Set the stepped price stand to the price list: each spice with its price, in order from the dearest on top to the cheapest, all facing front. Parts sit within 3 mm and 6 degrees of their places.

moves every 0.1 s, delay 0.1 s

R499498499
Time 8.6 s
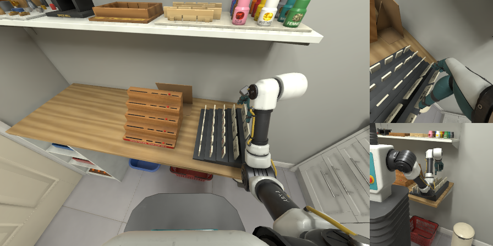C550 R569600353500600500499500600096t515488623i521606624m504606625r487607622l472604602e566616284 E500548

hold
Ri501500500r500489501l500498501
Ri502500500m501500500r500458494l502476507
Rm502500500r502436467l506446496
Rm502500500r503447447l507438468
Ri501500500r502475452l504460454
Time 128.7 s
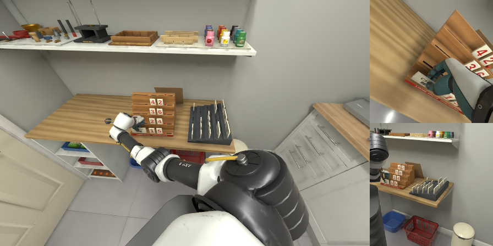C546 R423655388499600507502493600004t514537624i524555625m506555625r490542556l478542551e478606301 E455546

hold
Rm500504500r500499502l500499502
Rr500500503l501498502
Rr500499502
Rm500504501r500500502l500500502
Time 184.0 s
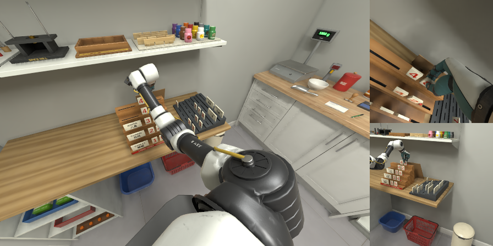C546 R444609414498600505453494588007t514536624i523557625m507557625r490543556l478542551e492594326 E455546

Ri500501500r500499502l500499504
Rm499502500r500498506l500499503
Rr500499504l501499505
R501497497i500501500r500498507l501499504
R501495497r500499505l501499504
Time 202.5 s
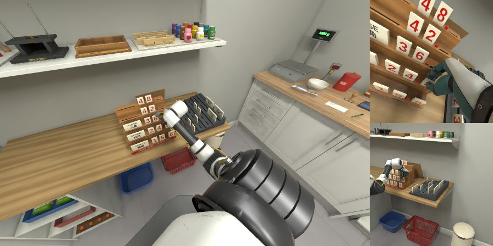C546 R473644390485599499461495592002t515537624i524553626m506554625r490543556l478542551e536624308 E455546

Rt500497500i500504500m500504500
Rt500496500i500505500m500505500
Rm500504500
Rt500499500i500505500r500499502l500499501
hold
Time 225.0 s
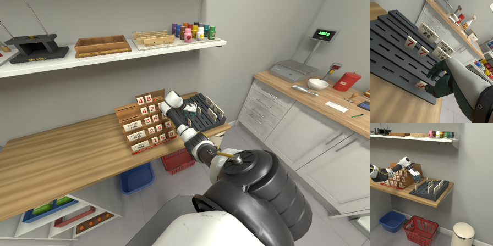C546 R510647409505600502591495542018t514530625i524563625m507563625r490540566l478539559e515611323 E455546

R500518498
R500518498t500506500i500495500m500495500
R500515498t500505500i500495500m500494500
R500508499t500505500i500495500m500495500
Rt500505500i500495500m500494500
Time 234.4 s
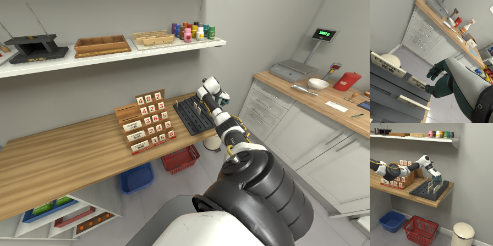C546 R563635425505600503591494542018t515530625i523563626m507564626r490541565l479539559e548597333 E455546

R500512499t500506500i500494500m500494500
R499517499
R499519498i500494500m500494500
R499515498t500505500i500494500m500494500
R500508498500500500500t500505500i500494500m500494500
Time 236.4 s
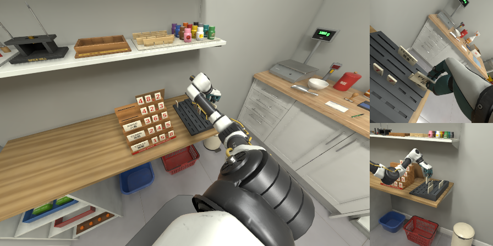C546 R541622415505600504580494559002t515538624i523555626m506555625r490541557l479540552e551602329 E455546

R446486478500485500500t501511496r499501499l500501499
R445488479500484500500
R445489479500483500500
R444491480500482500500
R445492480500482500500
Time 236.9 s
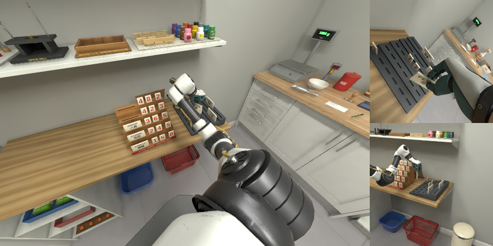C546 R515617405504600506561493579002t515538624i523555626m506555625r490542556l478541551e537610325 E455546

R444493480500481500500
R444494481501481500500
R444495481501480500500
R445495481500480500500
R446495482499480500500
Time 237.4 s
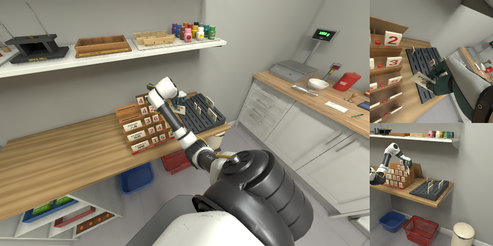C546 R487614396503600507531492595002t514538624i523555626m506555625r490542556l478541551e515616317 E455546

R445495483499480500500
R445496483500480500500
R444495483500480501500
R443495485499480501500
R443495488499480501500
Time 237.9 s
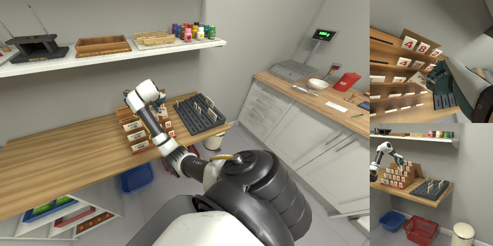C546 R459613389501600507497493600002t514538624i523555626m506555625r490542556l478541551e496615308 E455546

R443496492499480501500
R442497495500480501500
R445499499500481500500
R449500501500483500500
R456502503500487501500
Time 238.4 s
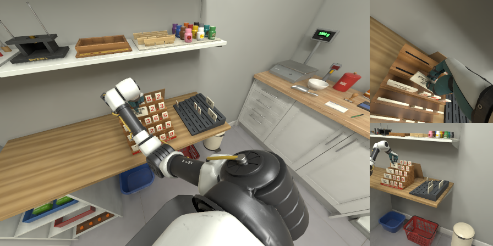C546 R431612386499600505464495593002t514538624i523555626m506555625r490542556l478541551e481607305 E455546

R466504503500492501500
R479506502500496501500
R489506501
hold
hold
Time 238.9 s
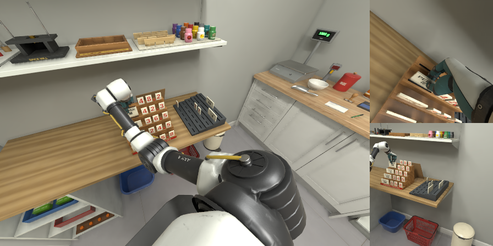C546 R418615388498600504455495589002t514538624i523555626m506555625r490542556l478541551e476600307 E455546

hold
hold
R500499498501500500500
R500499496502499500500
R500500495502499500500
R500501497
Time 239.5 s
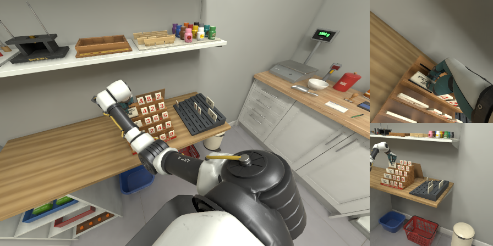C546 R418616387497600506454493588002t514538624i523555626m506555625r490542556l478541551e476601305 E455546

R500502498
R500504499
R501504498
R501504498
R500504498
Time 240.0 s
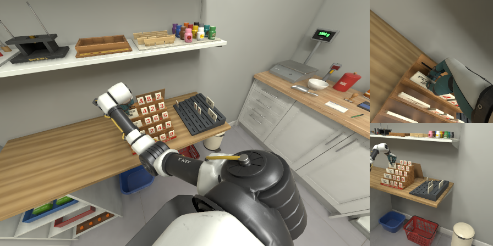C546 R418618387497600506454493588002t514538624i523555626m506555625r490542556l478541551e476602305 E455546

R500504499
R500504499
R500502499
hold
R500499498
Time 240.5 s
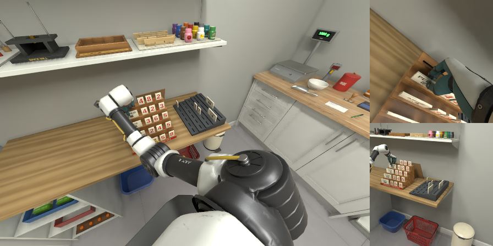C546 R418621387497600506454493588002t514538624i523555626m506555625r490542556l478541551e477603305 E455546

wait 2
Rt500507498i499495499m500497499r500501500
Rt500502500i500499500m500499500r500501500
R500498498t500499500i500501500m500501500r500499500
Rt500497500i500504500m500503500r500499500
Rt500496500i500505500m500505500
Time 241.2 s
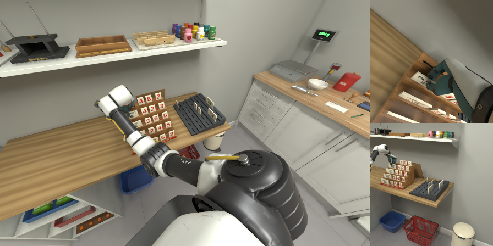C546 R418621387497600506454493588004t514537625i523555626m506555626r490542556l478541551e477603305 E455546

hold
Ri500504500m500503500r500500503l500499502
Rm500503500r500499504l501498502
Rm500503500l501498502
Rm500503500l500500502
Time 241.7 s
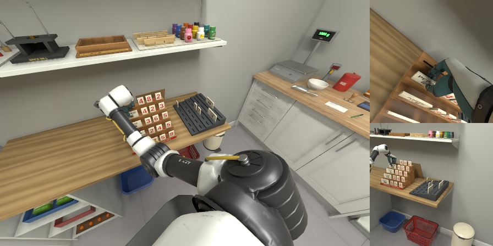C546 R418621387497600506454493588012t514533624i523561626m506559625r490541558l478540552e477603304 E455546

Rl500500501
Rm500504501
R500497498l500500501
R500493498m500505502
R500489499
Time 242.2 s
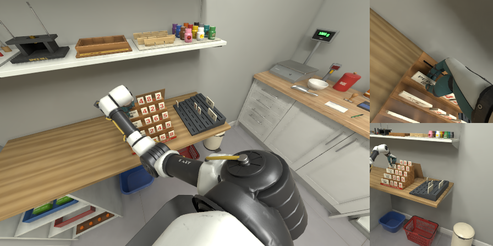C546 R418621387497600506454493589013t514533624i523562626m506559624r490541560l478539554e477603305 E455546

R501481499
R504476499t501498500i500502500m500503500r500500502l501500501
R513477502500503500500m500500499l501499502
R524482505500506500500t501498500i500501499r500499503l501500504
R538488509500511500500r500499503
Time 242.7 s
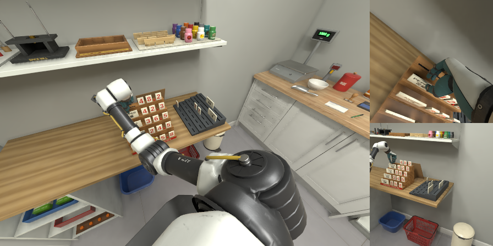C546 R420613388497600506455493589017t515532624i523563626m506565626r490541561l478539556e476601306 E455546

R548494511500515500500t500499500r500500502l500500502
R553499512500518500500r500500502l500500501
R554502512500519500500r500500502
R556504513500520500500r500500502
R557505512500520500500
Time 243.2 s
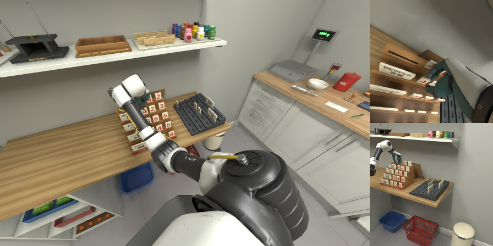C546 R446611394499600507482493598018t515530625i523563625m506564625r490540565l478539559e489608311 E455546

R556506512500519500500
R556507511500519499500
R556509511499519499500
R555510511499520500500
R556510511500520500500
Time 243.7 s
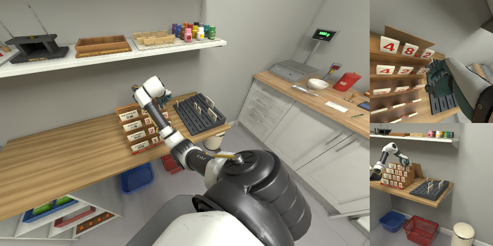C546 R471615400501600507512493599018t515530625i523563625m506564625r490540566l478539559e503613316 E455546

R556510511500520500500
R555510510500520500500
R556511511500520500500
R556512511500520499500
R556512511500521499500
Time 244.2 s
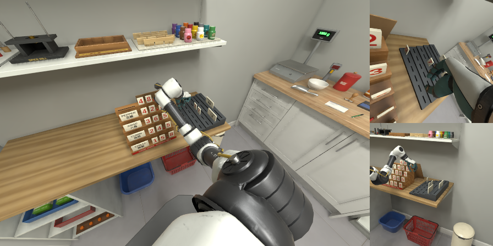C546 R499621406502600506545494589018t515530625i523563625m506564625r490540566l478539559e523614321 E455546

R555512511500521500500
R554512512500521500500
R554512513500521500500
R553512513500521500500
R551513513500521500500
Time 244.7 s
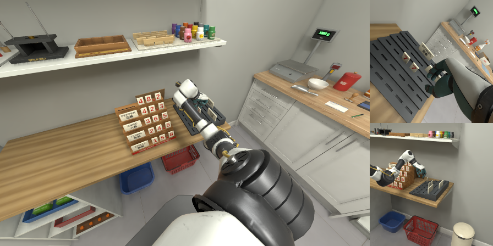C546 R526628413504600504574494567018t515530625i523563625m506564625r490540566l478539559e540609325 E455546

R548513512500519499500
R539512510500514499500
R530510507500510500500
R519509503500505500500
R510506501
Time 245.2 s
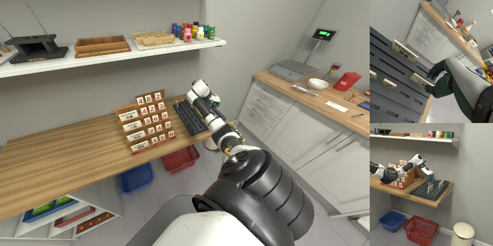C546 R549636419504600502590495543018t515530625i523563625m506564625r490540566l478539559e545603329 E455546

R504503500
hold
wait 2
R499498498
R499499498
R499505498
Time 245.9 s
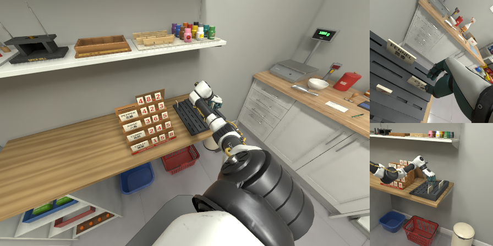C546 R551638420505600502590495542018t515530625i523563625m506564625r490540566l478539559e545603329 E455546

R500513498t500505500i500496500m500495500
R500518498
R500519499t500505500
R500514499t500505500i500496500m500495500
R500508498t500505500i500496500m500495500
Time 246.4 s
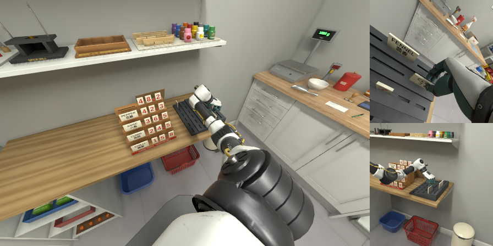C546 R551646420505600502590495542009t515535625i523559625m506559625r490540566l478539559e543605328 E455546

R500502498t500505500i500496500m500495500
Rt500500499i500496500m500499500
Rt500503499i500499500m500499499
R500498498t500508497i500498499m500497498r500501499
R500494499t501513496i499497498m500495497r500500497l501500497
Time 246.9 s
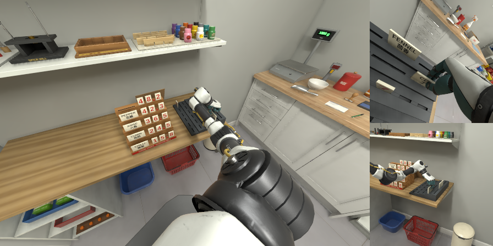C546 R551647420505600502590495542004t515537625i524555626m506556626r490540566l478539559e543605328 E455546

R499488498t501513496i499496498m500494498
R496479498i499495498r500500497
R490473496500499500500r500500497l501501498
R478469492500496500500t501511496m499494497r500500497l501501498
R466469488500492500500r500500497l500500498
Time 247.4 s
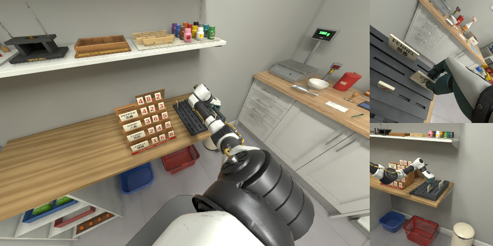C546 R549641419505600502590495543002t515539624i524556625m507556626r490540562l479539556e544604328 E455546

R456470486500488500500r500500497l500500498
R452471485500487500500
R449473484500486500500r500501497l500501498
R447474484500485500500
R447475485500484500500
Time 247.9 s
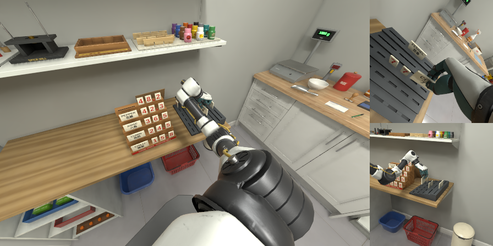C546 R526626412505600504579494561002t515539624i524556625m506555625r490540558l479540553e534609326 E455546

R447476485499483500500r500501499l500501499
R446476485499482501500
R446476485500481501500
R446477485500480500500r499501499
R447479485500480500500
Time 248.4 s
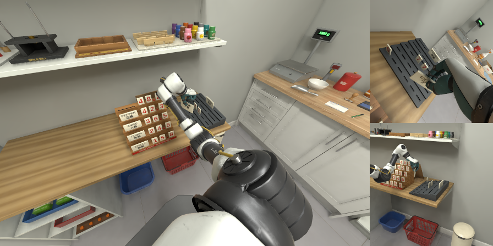C546 R502616406503600504560495580002t515539624i524556625m506555625r490541557l478542551e519610324 E455546

R446479486500479500500
R446480487500478501500
R445481487500478501500
R445482487500478501500
R444485489500478500500
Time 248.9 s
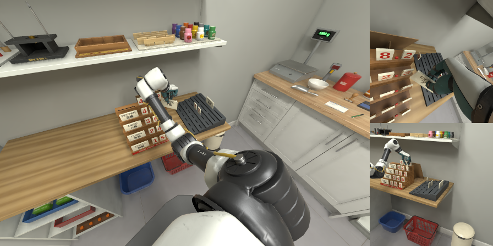C546 R475606400502600505527495596002t515539624i524556625m506555625r490542556l478542551e500608320 E455546

R443488491500478500500
R441491493500478501500
R442492495501478501500
R443495498501479501500
R443497499500479501500
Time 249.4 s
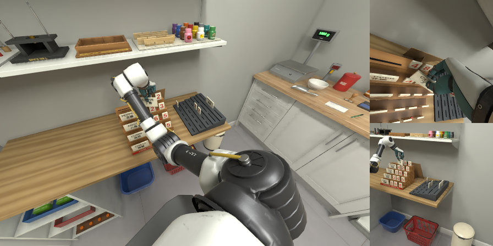C546 R446602397500600505489495599002t515539624i524556625m506555625r490542556l478542551e484600315 E455546

R443499500500480501500
R447500501500482501500
R455502501501486501500
R466503501501491501500
R479505500
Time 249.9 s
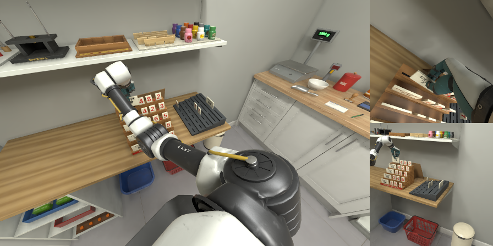C546 R419602397498600504458495591002t515539624i524556625m506555625r490542556l478542551e474588315 E455546

R489504500500499500500
R496502499
hold
hold
R501499498501499500500
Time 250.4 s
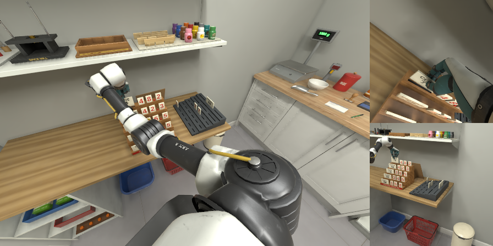C546 R413604398498600504454495589002t515539624i524556625m506555625r490542556l478542551e472584315 E455546

R501499497502497500500
R501500496502496499500
R500499496
R500500497
R500500498
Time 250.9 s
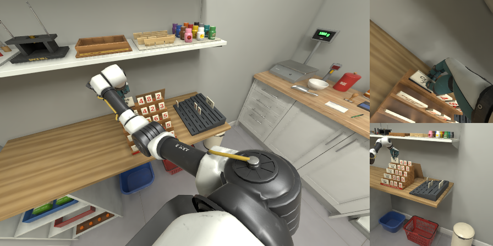C546 R413605397498600506451494587002t515539624i524556625m506555625r490542556l478542551e472586314 E455546

hold
R500500498
R501501498
R500502498
R500502499
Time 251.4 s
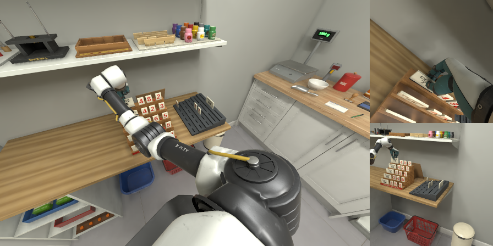C546 R413606397499600506451494587002t515539624i524556625m506555625r490542556l478542551e472586314 E455546

R500503499
R500504498
R500505498
R499506497
R498506497500499499500
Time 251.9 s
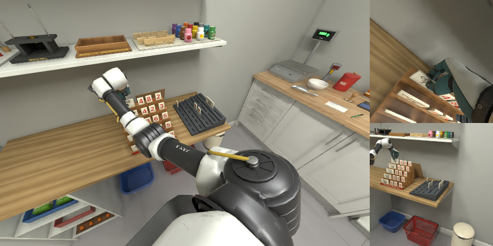C546 R413608398498600507451493587002t515539624i524556625m506555625r490542556l478542551e472587314 E455546

Rt502510497i499494498r500501500
hold
hold
hold
Rt501506499i499497499m500497499
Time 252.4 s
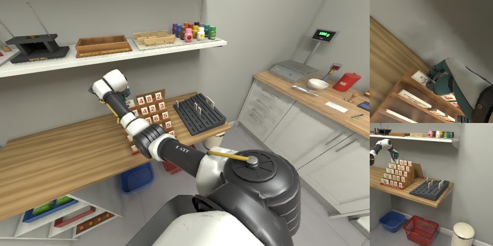C546 R413609397499600507450494587002t515539624i524556625m506555625r490543556l478542551e473588314 E455546

Rt500501500i500499500m500499500
Rt500498500i500502500m500502500
Rt500496500i500504500m500504500
Ri500504500m500504500
Rt500497500m500503500
Rm500502500r500498503l500499501
